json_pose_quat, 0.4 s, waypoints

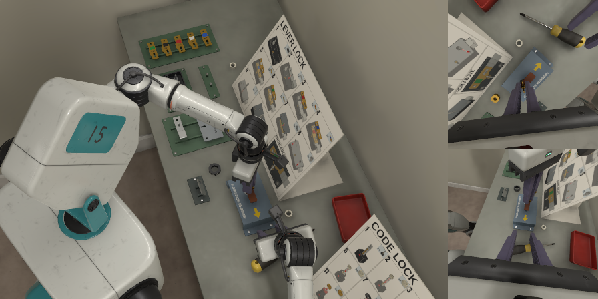R 433 -155 114, 22 53 -82, 93 -38 1, 36. L 497 -7 74, -1 0 -100, -89 -45 1, 12. Base. Camera -56 -583 1546, 33 41 -85, 76 -65 -1
{"right": {"position": [0.433, -0.155, 0.114], "rotation": [0.165, -0.791, -0.533, -0.250], "gripper": 0.036}, "left": {"position": [0.497, -0.007, 0.074], "rotation": [0.002, 0.851, -0.525, -0.003], "gripper": 0.012}, "base": [0.000, 0.000, 0.000]}

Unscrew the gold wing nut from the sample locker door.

{"right": {"position": [0.434, -0.156, 0.114]}, "left": {"position": [0.498, -0.007, 0.075], "rotation": [0.001, 0.937, -0.350, 0.001], "gripper": 0.036}, "base": [-0.001, 0.000, 0.000]}
